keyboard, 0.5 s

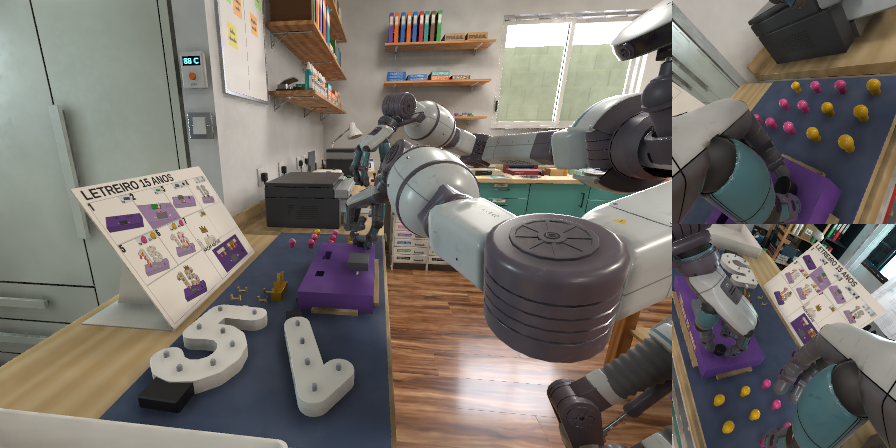R 112 137 1005, -1 100 0, -84 -1 -54, 40, tips 22 28 153, 34 88 155, 9 89 155. L 68 277 826, -8 100 1, 74 7 -67, 7, tips 22 -38 153, 23 -78 155, 9 -54 85. Base. Camera 354, 0 27 96, 100 0 0

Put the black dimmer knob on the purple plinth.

R> x1 L> r9 x7 thumb 0 -3 -1 index 1 3 0 middle 0 -1 -3
